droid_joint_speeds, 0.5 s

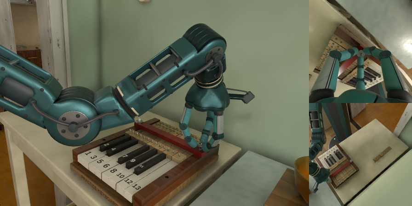R joints -17 49 79 28 -96 145, 600 212 88, 0 1 -100, -45 -89 -1, 16, tips 0 -16 152, 14 8 152, -14 8 152. Torso joints 597. Base. Camera 513 -300 358, -6 94 -33, 99 8 6

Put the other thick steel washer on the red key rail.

[0.00, -0.01, -0.01, 0.00, 0.02, -0.01, 0.99, 0.000, -0.012, 0.005, 0.016, 0.004, 0.008, -0.018, 0.010, 0.012, 0.000, 0.000, 0.000, 0.000]
